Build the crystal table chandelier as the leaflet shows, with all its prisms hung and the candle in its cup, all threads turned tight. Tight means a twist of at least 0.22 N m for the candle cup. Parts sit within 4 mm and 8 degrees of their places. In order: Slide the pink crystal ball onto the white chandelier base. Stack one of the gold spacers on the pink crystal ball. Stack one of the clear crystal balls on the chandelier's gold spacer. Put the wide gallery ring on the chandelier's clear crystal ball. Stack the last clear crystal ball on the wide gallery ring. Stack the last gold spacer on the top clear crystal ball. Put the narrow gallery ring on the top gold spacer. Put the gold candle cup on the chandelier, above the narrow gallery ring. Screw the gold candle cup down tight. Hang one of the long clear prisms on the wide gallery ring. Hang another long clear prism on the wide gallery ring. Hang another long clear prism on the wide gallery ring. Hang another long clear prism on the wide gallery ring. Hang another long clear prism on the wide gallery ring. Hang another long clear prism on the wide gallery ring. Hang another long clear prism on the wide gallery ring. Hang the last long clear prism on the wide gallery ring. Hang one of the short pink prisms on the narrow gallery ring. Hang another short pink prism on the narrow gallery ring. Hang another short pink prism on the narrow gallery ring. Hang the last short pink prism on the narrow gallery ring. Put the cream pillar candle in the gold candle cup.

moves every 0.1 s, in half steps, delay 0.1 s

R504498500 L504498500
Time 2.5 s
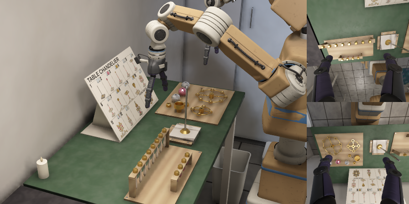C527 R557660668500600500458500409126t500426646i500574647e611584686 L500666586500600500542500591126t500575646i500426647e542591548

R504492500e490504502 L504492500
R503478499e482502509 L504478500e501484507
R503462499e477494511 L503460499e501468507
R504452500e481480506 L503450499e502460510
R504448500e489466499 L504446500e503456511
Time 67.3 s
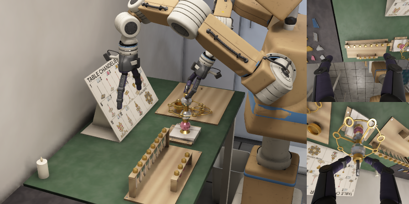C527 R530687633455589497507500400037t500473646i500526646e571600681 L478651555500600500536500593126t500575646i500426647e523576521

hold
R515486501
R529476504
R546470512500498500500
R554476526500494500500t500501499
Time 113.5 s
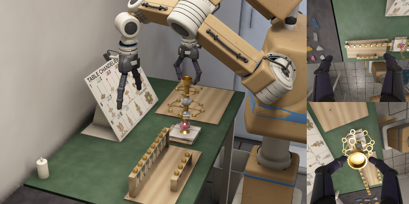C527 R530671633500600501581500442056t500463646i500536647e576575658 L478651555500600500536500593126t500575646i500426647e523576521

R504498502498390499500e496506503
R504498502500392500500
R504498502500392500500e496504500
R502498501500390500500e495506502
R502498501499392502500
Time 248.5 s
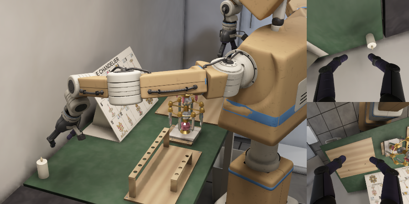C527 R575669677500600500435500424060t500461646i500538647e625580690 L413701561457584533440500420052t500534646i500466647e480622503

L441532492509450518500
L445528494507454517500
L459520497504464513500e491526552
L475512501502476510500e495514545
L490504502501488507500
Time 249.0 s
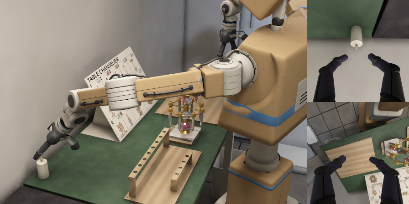C527 R575669677501600500435500424060t500461646i500538647e625580690 L397709558437576516476500403052t500534646i500466647e478628514

hold
hold
hold
hold
hold
L504494502
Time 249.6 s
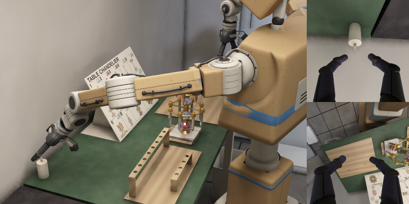C527 R575669677501600500435500424060t500461646i500538647e625580690 L396710558435575514478500402052t500534646i500466647e478629514

L503494504
hold
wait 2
L512494504
L518494509500502500500
L514494507
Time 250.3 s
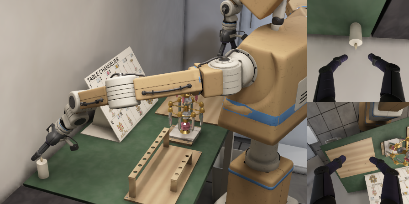C527 R575669677501600500435500424060t500461646i500538647e625580690 L397709559435575515478500402052t500534646i500466647e478628514

hold
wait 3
L504498500
hold
hold
L503496499
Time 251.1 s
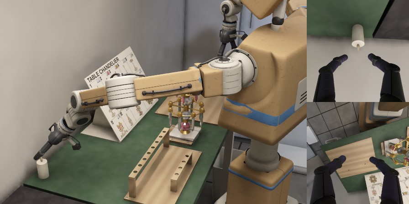C527 R575669677501600500435500424060t500461646i500538647e625580690 L398710560435575515478500403052t500534646i500466647e478628514

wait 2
L504508500
L504524497
L504538497
L504546497
L505540498
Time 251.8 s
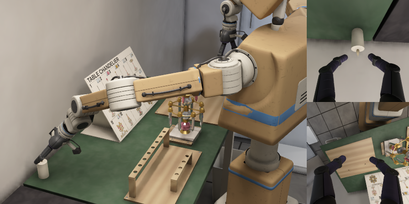C527 R575669677501600500435500424060t500461646i500538647e625580690 L398716559435575515478500403052t500534646i500466647e478634517

L504526500
L504512500
hold
hold
Lt500494500i500506500
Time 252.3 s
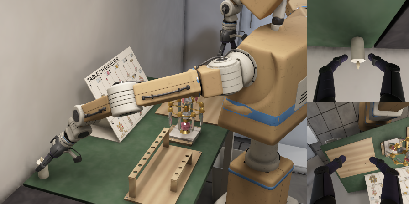C527 R575669677501600500435500424060t500461646i500538647e625580690 L398722559435575515478500403052t500534646i500466647e479636518

Lt500498499i500504499
Lt500490498i500515497
Lt500495500i500505500
Li500504501
Lt500498500i500504499
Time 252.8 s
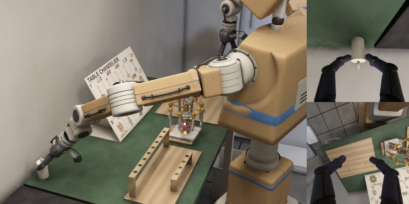C527 R575669677501600500435500424060t500461646i500538647e625580690 L398722559435575515478500403036t500527646i500475646e479636518

Lt500489497i500519494
Lt500480493i500530487
L503494499t500478492i500531486
L503478499t500476490i500532485
L506460501t500476491i500532486
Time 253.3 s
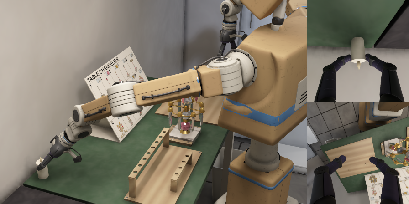C527 R575669677501600500435500424060t500461646i500538647e625580690 L398721559435575515478500403030t500525645i500478645e478635517

L523448512500504500500t500477491
L543444522500508500500
L564444533500512500500e500462469
L582446542500516500500e501462471
L591448546500516500500t500479492i500531486
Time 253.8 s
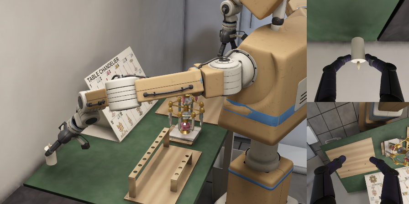C527 R575669677501600500435500424060t500461646i500538647e625580690 L408709565436574520471500404030t500524645i500478646e478628510

L591448546500516500500
L592448549500518500500
L592448549500518500500
L590448548501518498500
L591448546501518498500e494472521
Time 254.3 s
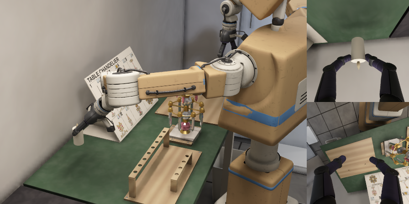C527 R575669677501600500435500424060t500461646i500538647e625580690 L434694579440574531455500411030t500524645i500478646e479621506

L593450547498518499500
L591450546498516499500
L590448548500516500500
L592448549498518499500
L590448548498518499500e502442571
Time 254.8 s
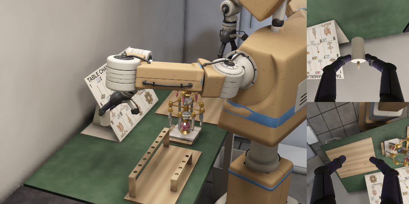C527 R575669677501600500435500424060t500461646i500538647e626580689 L458681592446574540441500419030t500524645i500478646e478612517

L592448549499516497500e514416579
L594448548501516498500e525410583
L592452545498516499500e535414576
L589450546498518499500e544424572
L589448546500518500500e551428562
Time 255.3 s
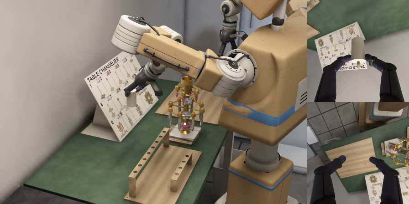C527 R575669677501600500435500424060t500461646i500538647e625580690 L479670604452574547430500428030t500524645i500478646e483593534

L589448546500518500500e558430554
L590450544500518500500e557440547
L592448545501518498500e553452541
L591450546501518498500e552462535
L591458546498518499500
